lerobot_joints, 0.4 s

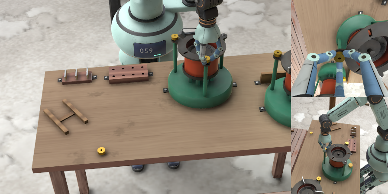R joints -22 18 99 -3 56 -129, 442 181 233, 0 0 -100, -89 45 0, 21, tips 0 -18 145, 16 9 146, -17 10 146. Torso joints 278. Base. Camera 1838 -93 1289, -75 2 -66, 8 100 -5
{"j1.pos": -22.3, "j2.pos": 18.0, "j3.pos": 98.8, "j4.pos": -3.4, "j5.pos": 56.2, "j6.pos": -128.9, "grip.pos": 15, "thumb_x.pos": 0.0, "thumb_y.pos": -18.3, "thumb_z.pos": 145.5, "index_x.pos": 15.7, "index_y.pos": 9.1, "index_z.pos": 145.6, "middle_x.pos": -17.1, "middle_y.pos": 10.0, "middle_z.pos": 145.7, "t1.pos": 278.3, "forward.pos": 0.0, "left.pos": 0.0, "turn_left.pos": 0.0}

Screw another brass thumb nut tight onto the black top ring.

{"j1.pos": -22.5, "j2.pos": 18.2, "j3.pos": 99.2, "j4.pos": -4.1, "j5.pos": 55.6, "j6.pos": -117.3, "grip.pos": 5, "thumb_x.pos": 0.0, "thumb_y.pos": -2.2, "thumb_z.pos": 137.5, "index_x.pos": -5.3, "index_y.pos": -1.9, "index_z.pos": 132.6, "middle_x.pos": 4.9, "middle_y.pos": -3.0, "middle_z.pos": 131.7, "t1.pos": 278.3, "forward.pos": 0.0, "left.pos": 0.0, "turn_left.pos": 0.0}
